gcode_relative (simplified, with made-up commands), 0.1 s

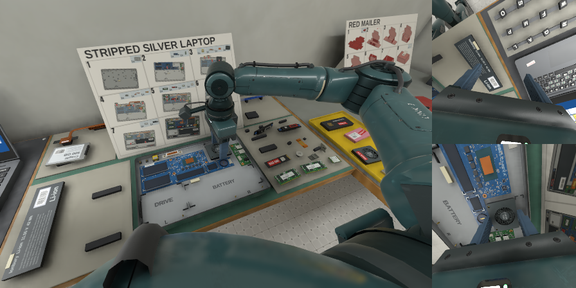R 430 -154 30, 0 0 -100, 100 1 0, 55. L 369 368 110, 0 0 -100, 60 80 0, 92. Base. Head -20 46. Camera 105 -27 403, 66 -24 -72, -34 -94 0

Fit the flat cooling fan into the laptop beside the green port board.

T1 G91 G1 X-0.1 Y-0.1 Z-1.3 A0.0 B0.0 C0.0 S43.7
